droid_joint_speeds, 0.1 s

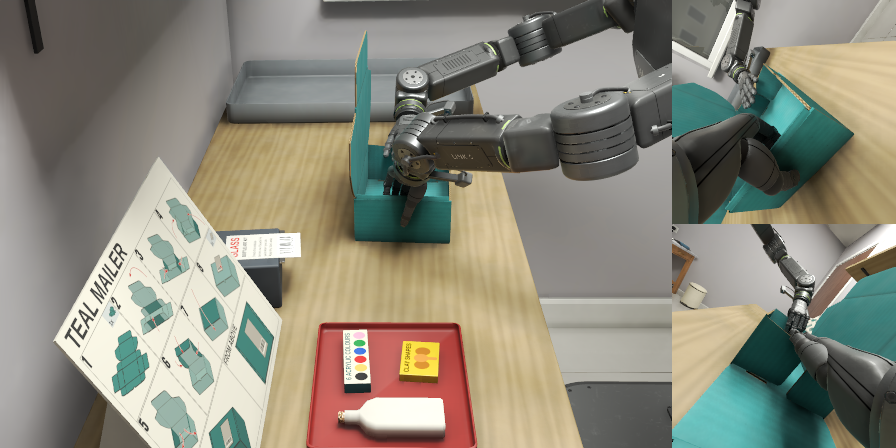R joints 47 46 -62 79 130 -56 -78, 508 -130 19, -4 48 -88, 17 87 47, 22, tips 41 89 62, 22 120 81, 3 128 88, -15 122 82, -33 103 72. L joints 83 44 -102 92 112 -40 -65, 532 107 46, 23 -3 -97, 7 100 -2, 21, tips 12 -21 103, 17 -55 105, 3 -54 104, -10 -56 101, -24 -53 92. Torso joints 680. Camera 569 1424 719, 5 -88 -46, -100 -5 -3

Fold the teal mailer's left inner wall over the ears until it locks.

[0.00, 0.00, 0.00, 0.00, 0.00, 0.00, 0.00, 0.71, 0.000, 0.000, 0.000, 0.000, 0.000, 0.000, 0.000, 0.000, 0.000, 0.000, 0.000, 0.000, -0.003, 0.001, -0.010, -0.13, 0.09, 0.13, -0.02, 0.16, 0.01, -0.25, 0.95, -0.001, -0.016, 0.000, 0.001, 0.011, 0.003, 0.000, 0.022, 0.002, 0.000, 0.000, 0.000, 0.000, 0.010, 0.000, 0.000]
